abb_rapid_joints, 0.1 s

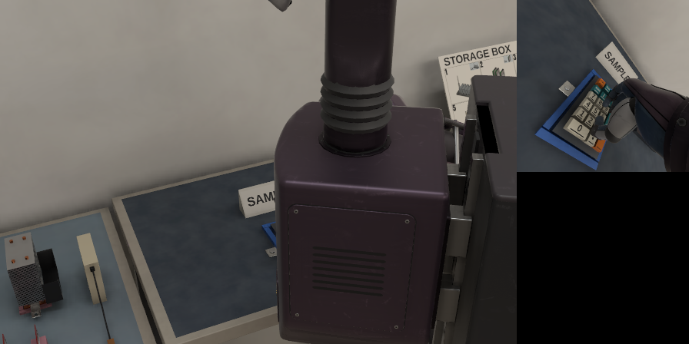R joints -61 34 38 140 19 -81 63, 158 -411 44, -18 4 -98, 54 -83 -13, 10, tips 14 23 91, 14 56 92, 5 36 62, -8 34 55, -18 34 48. Torso joints 708. Base. Camera 16 530 758, 20 -83 -52, -98 -21 -4
MoveAbsJ [-60.8,33.9,37.7,140.0,19.3,-81.0,62.6], vmax, fine, tool0;
g_MoveTo 10.4;
Set_thumb [14.4,23.1,90.6];
Set_index [14.3,55.8,92.0];
Set_middle [5.2,36.4,61.9];
Set_ring [-8.0,33.9,55.0];
Set_little [-18.3,33.7,48.4];
Set_torso [708.3];
Set_base [0.0,0.0,0.0];

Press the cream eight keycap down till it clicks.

MoveAbsJ [-60.8,33.9,37.8,140.0,19.4,-80.9,62.5], vmax, fine, tool0;
g_MoveTo 10.3;
Set_thumb [14.6,22.3,90.6];
Set_index [14.4,54.8,91.9];
Set_middle [5.1,36.5,62.3];
Set_ring [-8.0,33.7,54.8];
Set_little [-18.2,33.2,49.2];
